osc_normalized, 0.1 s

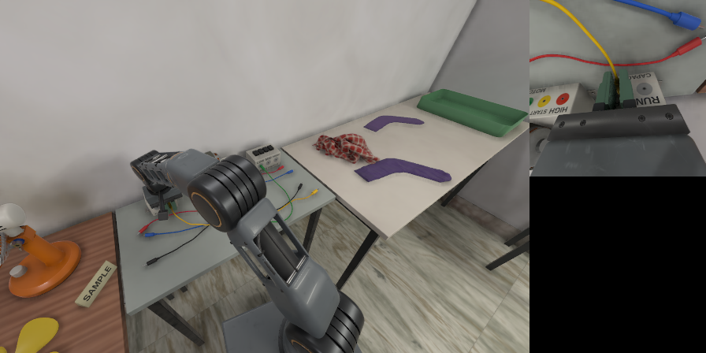R 542 280 47, 10 2 -99, -20 98 0, 10. Base. Camera 18 137 589, 68 -26 -68, -36 -93 0

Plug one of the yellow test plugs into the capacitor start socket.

[0.000, 0.000, 0.000, 0.000, 0.000, 0.000, 0.58, 0.000, 0.000, 0.000]
